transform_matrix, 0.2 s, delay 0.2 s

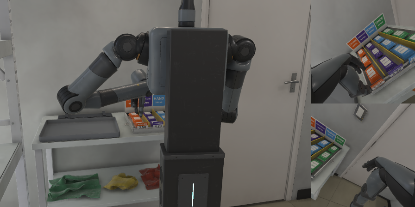R 425 -314 251, 0 0 -100, 100 0 0, 96, tips 17 -13 122, 29 106 123, 6 107 125, -18 107 121. L 376 158 109, 2 -1 -100, -99 -13 -1, 49, tips 16 -13 124, 26 -79 125, 6 -79 125, -13 -41 65. Base. Camera -1057 232 511, 97 -10 -24, -10 -99 2
right matrix: 0.000 1.000 -0.002 0.425 1.000 0.000 0.000 -0.314 0.000 -0.002 -1.000 0.251; gripper: 0.096; thumb: 0.017 -0.013 0.122; index: 0.029 0.106 0.123; middle: 0.006 0.107 0.125; ring: -0.018 0.107 0.121
left matrix: 0.127 -0.992 0.016 0.376 -0.992 -0.127 -0.012 0.158 0.014 -0.014 -1.000 0.109; gripper: 0.049; thumb: 0.016 -0.013 0.124; index: 0.026 -0.079 0.125; middle: 0.006 -0.079 0.125; ring: -0.013 -0.041 0.065
base: 0.000 0.000 0.000

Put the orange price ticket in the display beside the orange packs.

right matrix: 0.000 1.000 0.000 0.424 1.000 0.000 0.000 -0.315 0.000 0.000 -1.000 0.252
left matrix: 0.139 -0.990 -0.002 0.384 -0.990 -0.139 0.000 0.193 -0.001 0.002 -1.000 0.136; gripper: 0.080; thumb: 0.017 0.001 0.123; index: 0.028 -0.095 0.125; middle: 0.006 -0.095 0.125; ring: -0.013 -0.041 0.067
